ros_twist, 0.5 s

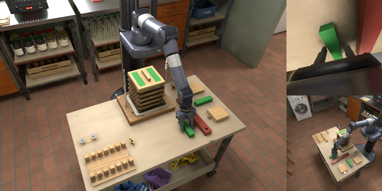R 738 -7 27, 31 1 -95, -1 100 0, 54. Base. Camera 1336 -583 1055, -64 31 -70, 42 91 1

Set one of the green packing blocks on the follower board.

twist: {linear: {x: 0.000, y: 0.002, z: -0.003}, angular: {x: 0.00, y: 0.00, z: 0.00}}
gripper: {position: 0.014}
cmd_vel: {linear: {x: 0.000, y: 0.000}, angular: {z: 0.000}}
